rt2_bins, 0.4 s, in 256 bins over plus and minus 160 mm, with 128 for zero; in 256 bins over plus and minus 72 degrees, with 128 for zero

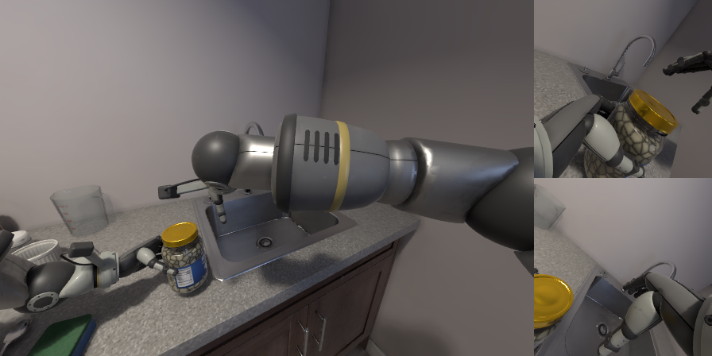R 597 238 201, 30 14 -94, 77 55 32, 81, tips 13 -10 103, 18 89 104, 3 90 105, -11 90 102, -24 88 86. L 530 307 94, 35 -90 -25, -93 -36 3, 77, tips 9 7 103, 16 -84 106, 3 -81 105, -11 -80 102, -23 -80 90. Camera 280 28 394, 90 28 -34, 30 -96 0

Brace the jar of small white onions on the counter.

0 90 136 124 123 150 100 0 128 128 128 128 128 128 128 128 128 128 128 128 128 128 128 113 99 124 128 128 116 56 128 128 128 128 128 128 128 128 128 128 128 128 128 128 128
